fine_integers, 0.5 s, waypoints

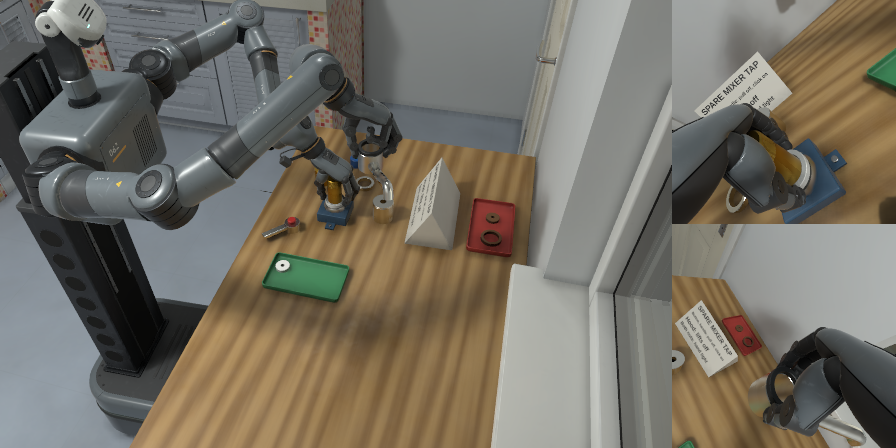R 675 -2 362, 4 -9 -100, 94 34 1, 43, tips 17 15 124, 26 74 125, 6 74 125, -14 43 57. L 554 170 61, 1 -1 -100, -100 8 -1, 45, tips 16 -10 124, 26 -71 125, 6 -72 124, -13 -42 57. Base. Camera 840 -939 1077, -18 69 -70, 98 22 -4
67465,-243,36195,17549,25050,-739,4251,1737,1481,12368,2599,7399,12476,560,7364,12467,-1354,4277,5679,55379,16977,6122,-21249,23127,-155,4496,1629,-1024,12369,2574,-7143,12506,560,-7195,12447,-1347,-4203,5711,0,0,0

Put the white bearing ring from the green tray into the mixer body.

67461,-229,36232,17537,25034,-764,2760,2429,6687,10161,2401,4601,11644,560,4595,11174,-1341,4239,5677,55406,16987,6900,-21262,23133,-150,4964,1609,-743,12351,2583,-7398,12495,560,-7382,12455,-1324,-4123,5754,3,0,-2
